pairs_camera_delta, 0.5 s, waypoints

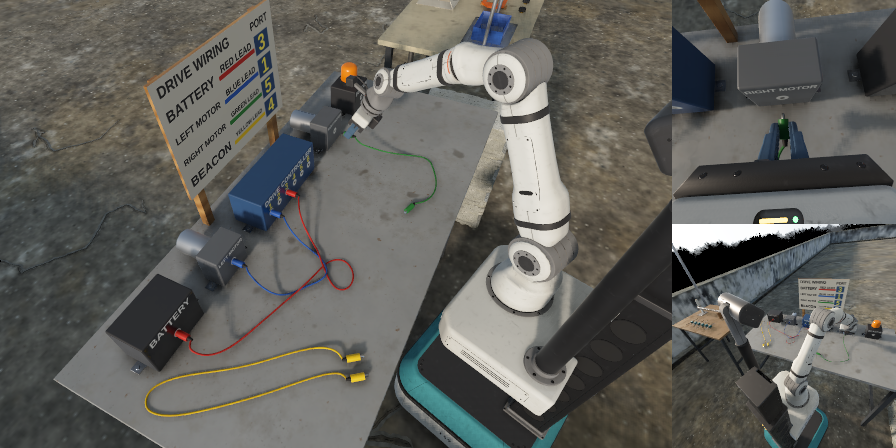R 42 -277 1270, -44 39 81, 44 -69 58, 13. Base. Camera 852, -1 -64 -77

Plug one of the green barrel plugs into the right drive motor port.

position x=-22 y=-9 z=+8 rotation rx=+0.0 ry=-0.4 rz=+0.3 grip=-13 | base forward=+0 left=+0 turn_left=+0.0
